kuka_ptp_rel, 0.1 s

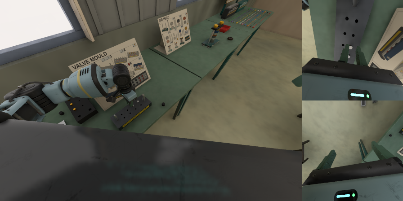R joints 140 75 -92 114 -67 115 -135, 344 -392 402, 0 0 -100, 0 100 0, 110. L joints 78 38 -75 108 69 -94 26, 433 168 83, -1 1 -100, 65 76 0, 22. Torso joints 484. Base. Head 6 55. Camera 129 7 574, 56 6 -82, 11 -99 0

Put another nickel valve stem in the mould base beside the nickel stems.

R: PTP_REL {A1 -0.04, A2 0.03, A3 -0.02, A4 -0.10, A5 -0.07, A6 -0.01, A7 -0.14}
L: PTP_REL {A1 -0.62, A2 3.92, A3 0.78, A4 3.61, A5 0.70, A6 0.02, A7 -0.28}
L: GRIP(24.5)
